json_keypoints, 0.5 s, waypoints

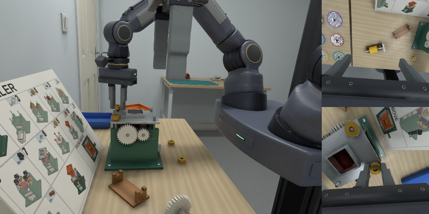R 519 -112 159, 0 0 -100, 92 -39 0, 25. L 438 269 325, 0 0 -100, 0 -100 0, 110. Base. Camera 490 552 345, -16 -95 -27, -99 15 6
{"right": {"points": [519.4, -112.7, 279.4, 498.9, -103.7, 159.5, 539.9, -121.2, 159.4]}, "left": {"points": [438.6, 269.1, 444.8, 438.3, 204.0, 324.9, 438.4, 334.0, 324.8]}, "base": [0.0, 0.0, 0.000]}

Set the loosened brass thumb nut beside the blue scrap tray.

{"right": {"points": [519.0, -112.4, 282.6, 505.7, -121.0, 162.5, 532.6, -103.9, 162.6]}, "left": {"points": [438.6, 268.9, 444.9, 438.2, 203.8, 325.0, 438.2, 333.8, 324.8]}}
